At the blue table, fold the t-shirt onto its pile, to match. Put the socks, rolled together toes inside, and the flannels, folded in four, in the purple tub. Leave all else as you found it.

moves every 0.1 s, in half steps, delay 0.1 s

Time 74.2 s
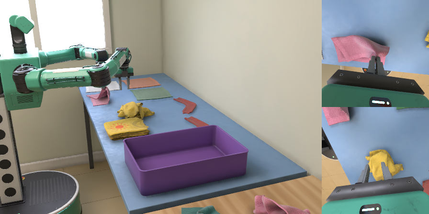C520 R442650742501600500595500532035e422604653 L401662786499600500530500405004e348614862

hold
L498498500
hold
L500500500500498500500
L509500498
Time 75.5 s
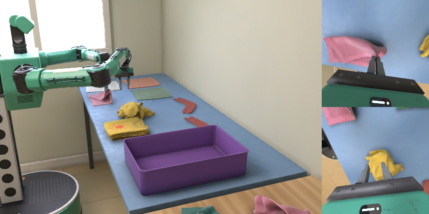C520 R442650742500600500595500532035e422604653 L406665783504600501538499408004e351616859

L465512483505500487500
L463514485505500489500
L464516485505500489500
L468518488505498489500
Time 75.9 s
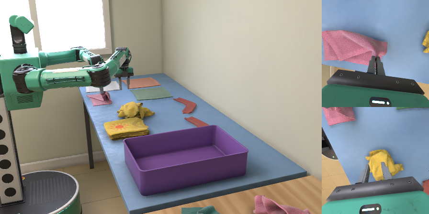C520 R442650742501600500595500532035e422604653 L399669780514599505538499407004e350617861

L471520491505498487500
L475522492503500486500
L477522492503500488500e498508500
L479522493504500491500
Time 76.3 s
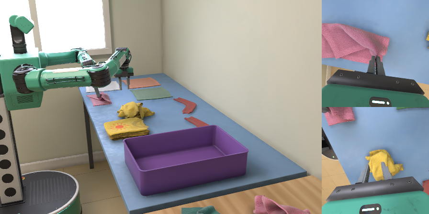C520 R442650742500600500595500532035e422604653 L393674778523597508538498407004e349620861

L483522494504500491500
L484522496502500490500
L484520496502500490500
L486518497504500493500
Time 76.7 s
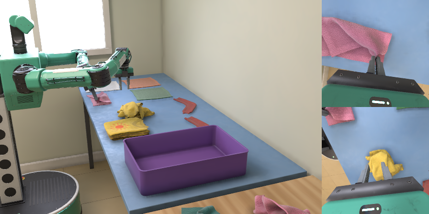C520 R442650742500600500595500532035e422604653 L390679777530595510537498407004e349622861

L489514495501500494500
L494508499501498496500
L496502499
hold
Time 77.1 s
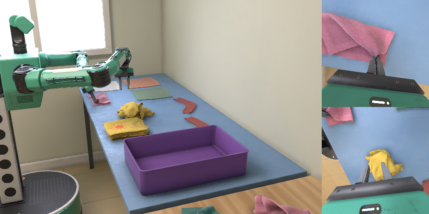C520 R442650742501600500595500532035e422604653 L389681777532594511538498407004e349624861

hold
hold
L498498500500500500510
L498498500500500500512
hold
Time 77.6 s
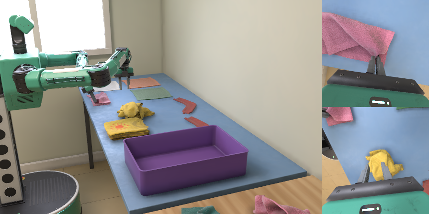C520 R442650742501600500595500532035e422604653 L389681776532594511538498407016e349624861

L498498500500500500510
L496496501
L496496501500502500505
L496494499500502502500
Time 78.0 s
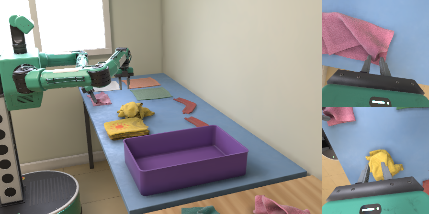C520 R442650742500600500595500532035e422604653 L388680777532594511538498407030e349624861

L494490499499502506500
L490480498498504510500
L488470499497504512500
L488464499497504512500
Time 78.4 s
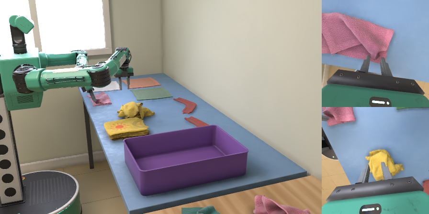C520 R442650742500600500595500532035e422604653 L387677776527596509535499406031e349622861

L488464499497506512500
R494500501 L490470506499514512500e491478510
R491500502500500500497 L493478513499522512500e484478517
R483502504 L492484523500526510500
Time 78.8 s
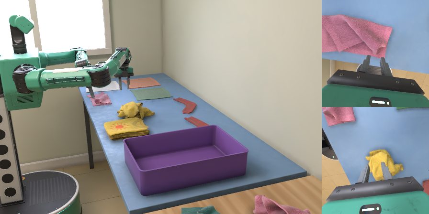C520 R441650743500600500595500532033e422604653 L385671777519598506527501404031e347617863

R473504508 L490486533502530511500
R467506511 L488486542502532511500
R464506512 L486486548500530510500
R460508513 L484490550502530511500
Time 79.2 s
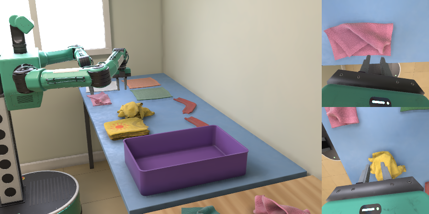C520 R436651744500600500595500532032e422605654 L383668785512599503505502400031e338615870

R457510514500498502497 L486492548502530509500
R457510514 L490494541502530509500
R460510513 L491496537500528508500
R460510513 L493500531501526506500
